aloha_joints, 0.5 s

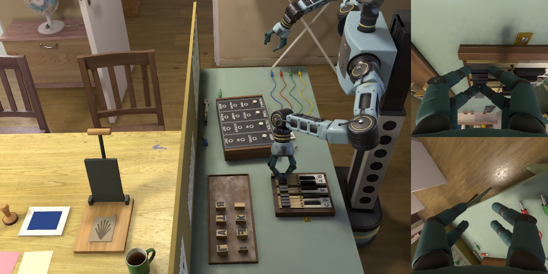R joints 65 104 -76 136 65 -62 -112, 400 -396 131, 44 -11 -89, -78 44 -44, 42, tips 19 -29 131, 19 29 131, -19 29 131, -19 -29 131. L joints 51 85 -70 121 58 -94 45, 355 446 58, -5 44 -90, -100 -10 1, 26, tips 19 22 130, 19 -21 131, -19 -7 127, -19 8 127. Torso joints 677. Base. Camera 464 1571 1264, 12 -73 -67, -99 -12 -4
[0.886, 1.476, -1.229, 2.119, 1.010, -1.643, 0.788, 0.24, 0.019, 0.022, 0.130, 0.019, -0.021, 0.131, -0.019, -0.007, 0.127, -0.019, 0.008, 0.127, 1.133, 1.817, -1.320, 2.373, 1.128, -1.078, -1.948, 0.37, 0.019, -0.029, 0.131, 0.019, 0.029, 0.131, -0.019, 0.029, 0.131, -0.019, -0.029, 0.131, 0.677, 0.000, 0.000, 0.000]

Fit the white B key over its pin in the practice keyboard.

[0.884, 1.479, -1.230, 2.119, 1.010, -1.639, 0.787, 0.33, 0.019, 0.027, 0.130, 0.019, -0.026, 0.131, -0.019, -0.013, 0.128, -0.019, 0.013, 0.128, 1.133, 1.817, -1.319, 2.373, 1.128, -1.079, -1.948, 0.37, 0.019, -0.029, 0.131, 0.019, 0.030, 0.131, -0.019, 0.029, 0.131, -0.019, -0.029, 0.131, 0.677, 0.000, 0.000, 0.000]
